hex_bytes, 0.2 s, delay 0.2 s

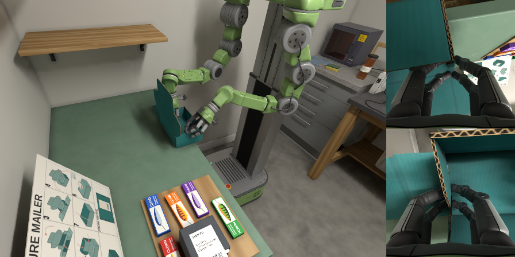R -91 712 948, 0 100 1, 44 1 -90, 0, tips 17 -9 146, 18 7 146, -18 7 145, -18 -9 146. L 10 654 763, -66 62 -42, 40 -19 -90, 8, tips 19 11 146, 18 -13 146, -18 -5 147, -18 9 146. Base. Camera 1550, 3 64 77, 100 -4 0

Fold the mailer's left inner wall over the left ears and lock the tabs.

800800800800800800D197FC7668028008987FE8008B78018007627FE80A800800800800800C328008898018007648028007397FA800895800800800800
